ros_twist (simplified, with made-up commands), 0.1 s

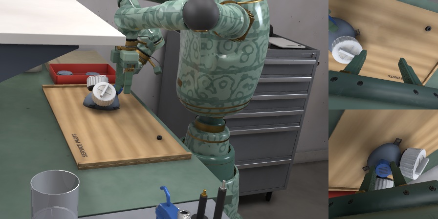R 400 77 78, 50 4 -86, 33 91 24, 34. L 413 237 139, 1 0 -100, -17 98 0, 75. Base. Camera 631 1540 570, -25 -90 -35, -97 23 11

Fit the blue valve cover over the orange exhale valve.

right_twist: {linear: {x: 0.022, y: 0.001, z: -0.032}, angular: {x: 0.00, y: 0.00, z: 0.00}}
right_gripper: {position: 0.022}
left_twist: {linear: {x: -0.003, y: 0.000, z: 0.001}, angular: {x: 0.00, y: 0.00, z: 0.00}}
left_gripper: {position: 0.075}
cmd_vel: {linear: {x: 0.000, y: 0.000}, angular: {z: 0.00}}
